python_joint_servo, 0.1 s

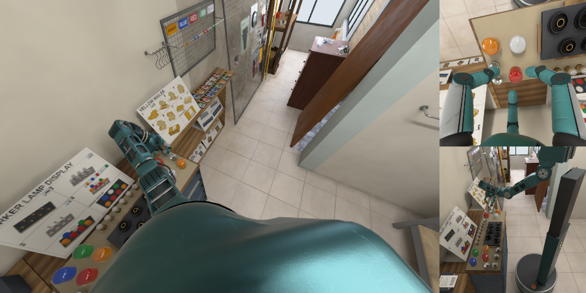R joints -17 46 59 -42 -113 -86, 588 85 191, 0 0 -100, 3 100 0, 53, tips 0 -35 153, 30 17 152, -30 17 152. Torso joints 845. Base. Head -25 55. Camera 97 -31 849, 52 -24 -82, -42 -91 0
arm.servo_j([-0.300, 0.808, 1.023, -0.730, -1.979, -1.494])
arm.gripper.move(0.053)
arm.move_thumb(0.000, -0.035, 0.153)
arm.move_index(0.030, 0.017, 0.152)
arm.move_middle(-0.030, 0.017, 0.152)
torso.move(0.845)
base.move(0.000, 0.000, 0.000)
head.move(-0.434, 0.965)

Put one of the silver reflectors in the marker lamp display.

arm.servo_j([-0.297, 0.805, 1.032, -0.731, -1.981, -1.498])
arm.gripper.move(0.054)
arm.move_index(0.031, 0.017, 0.152)
arm.move_middle(-0.031, 0.017, 0.152)
base.move(0.023, 0.001, 0.075)
